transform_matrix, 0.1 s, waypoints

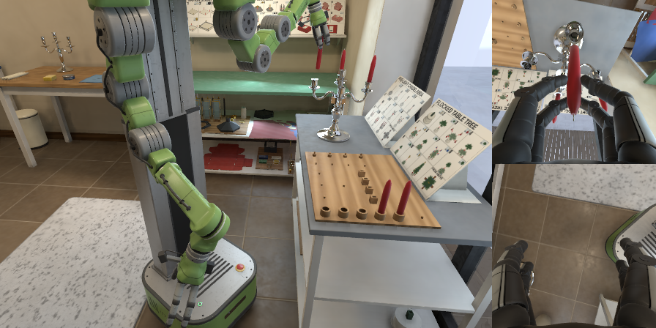R 340 -327 679, -20 -34 -92, -75 66 -8, 126, tips 18 -74 147, 18 74 147, -18 74 147, -18 -74 147. L 113 779 1182, 26 23 -94, -66 75 0, 16, tips 19 15 147, 18 -16 147, -18 -10 145, -18 10 145. Base. Camera 816 -596 1379, -57 66 -49, 76 65 -1
right matrix: -0.628 -0.751 -0.202 0.340 -0.673 0.655 -0.344 -0.327 0.391 -0.080 -0.917 0.679; gripper: 0.126; thumb: 0.018 -0.074 0.147; index: 0.018 0.074 0.147; middle: -0.018 0.074 0.147; ring: -0.018 -0.074 0.147
left matrix: -0.704 -0.661 0.260 0.113 -0.618 0.751 0.232 0.779 -0.349 0.003 -0.937 1.182; gripper: 0.016; thumb: 0.019 0.015 0.147; index: 0.018 -0.016 0.147; middle: -0.018 -0.010 0.145; ring: -0.018 0.010 0.145
base: 0.000 0.000 0.000

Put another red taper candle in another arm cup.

right matrix: -0.637 -0.743 -0.208 0.340 -0.665 0.665 -0.340 -0.328 0.390 -0.078 -0.917 0.678
left matrix: -0.706 -0.661 0.255 0.112 -0.616 0.751 0.238 0.778 -0.348 0.011 -0.937 1.173; gripper: 0.001; thumb: 0.019 0.010 0.145; index: 0.018 -0.009 0.144; middle: -0.018 -0.009 0.145
